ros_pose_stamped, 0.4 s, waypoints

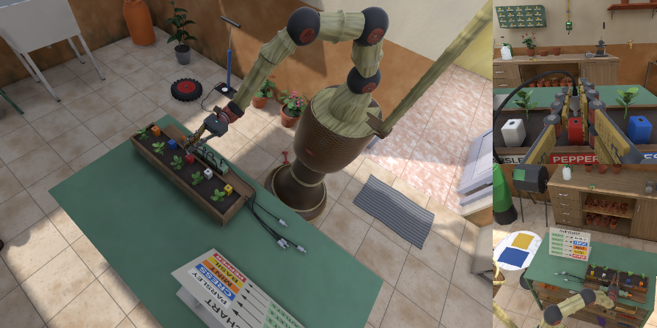R 727 -282 178, 99 13 -4, 13 -99 1, 12. Base. Camera 985 222 920, -43 -34 -84, -73 68 9
pose: {position: {x: 0.7274, y: -0.2815, z: 0.1782}, orientation: {x: -0.719, y: -0.052, z: -0.691, w: 0.042}}
gripper: {position: 0.0123}
base: {forward: 0.0000, left: 0.0000, turn_left: 0.000}

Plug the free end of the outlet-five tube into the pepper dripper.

pose: {position: {x: 0.7276, y: -0.2804, z: 0.1647}, orientation: {x: -0.718, y: -0.057, z: -0.693, w: 0.038}}
gripper: {position: 0.0000}
base: {forward: -0.0002, left: 0.0000, turn_left: 0.000}
